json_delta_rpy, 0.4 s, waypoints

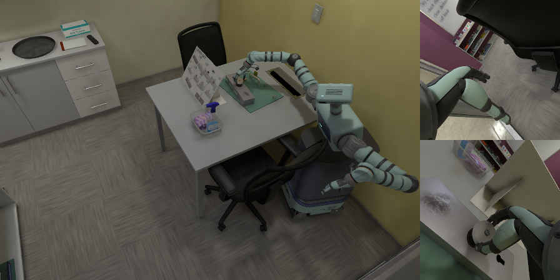R 557 -598 113, 0 -1 -100, 97 23 0, 50, tips 13 9 105, 20 71 106, 5 71 105. L 326 455 175, 0 0 -100, -100 0 0, 81, tips 13 10 103, 18 -89 104, 3 -89 105. Base. Camera 1088 1104 1440, -12 -65 -75, -99 16 2

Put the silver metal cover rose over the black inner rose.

{"right": {"position": {"x": -0.2, "y": -0.2, "z": -16.2}, "grip": 0.43, "thumb": {"thumb_x": 0.7, "thumb_y": 13.2, "thumb_z": -1.1}, "index": {"index_x": 0.0, "index_y": -5.6, "index_z": -0.3}, "middle": {"middle_x": -0.5, "middle_y": -6.8, "middle_z": -1.0}}, "left": {"position": {"x": -0.1, "y": -0.1, "z": 0.0}}, "base": {"forward": 0.0, "left": 0.1, "turn_left": 0.0}}
